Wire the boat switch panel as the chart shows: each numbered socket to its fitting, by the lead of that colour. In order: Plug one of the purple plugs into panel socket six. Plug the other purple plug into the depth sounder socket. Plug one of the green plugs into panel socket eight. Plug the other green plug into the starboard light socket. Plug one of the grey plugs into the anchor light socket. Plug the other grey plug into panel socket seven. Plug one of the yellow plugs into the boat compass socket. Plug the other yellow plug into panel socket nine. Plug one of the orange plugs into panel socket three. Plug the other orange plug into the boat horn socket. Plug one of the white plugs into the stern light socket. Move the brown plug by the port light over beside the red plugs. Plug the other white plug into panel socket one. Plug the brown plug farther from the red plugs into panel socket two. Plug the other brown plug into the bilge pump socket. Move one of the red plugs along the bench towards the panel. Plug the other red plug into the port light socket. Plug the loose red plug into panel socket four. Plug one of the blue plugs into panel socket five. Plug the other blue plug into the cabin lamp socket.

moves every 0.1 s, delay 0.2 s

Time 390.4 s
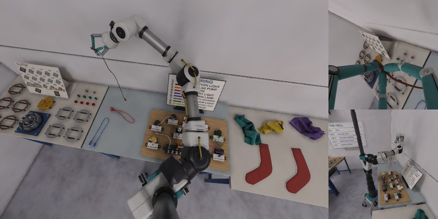C562 R401630419423557527554582481009t500484700i507503699m492503699e530627365

hold
hold
hold
hold
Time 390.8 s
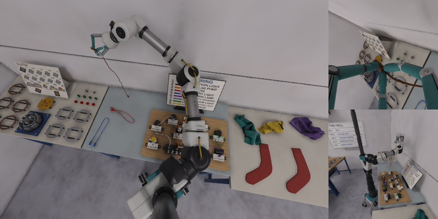C562 R401630419423557527554582481009t500484700i507503699m492503699e530627365

hold
hold
hold
hold
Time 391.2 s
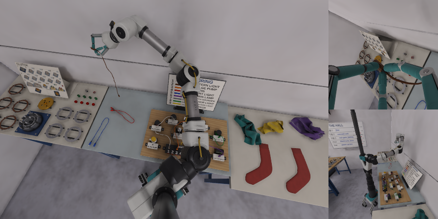C562 R401630419423557527554582481009t500484700i507503699m492503699e530627365

hold
hold
hold
hold
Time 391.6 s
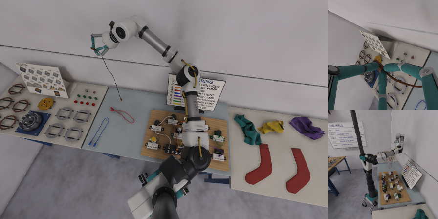C562 R401630419423557527554582481009t500484700i507503699m492503699e530627365

hold
hold
hold
hold
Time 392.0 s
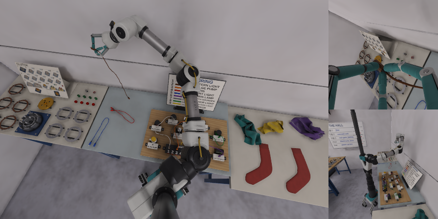C562 R401630419423557527554582481009t500484700i507503699m492503699e530627365

hold
hold
hold
hold
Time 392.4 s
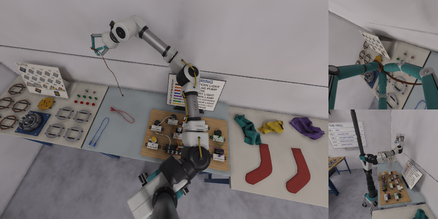C562 R401630419423557527554582481009t500484700i507503699m492503699e530627365

hold
hold
hold
hold
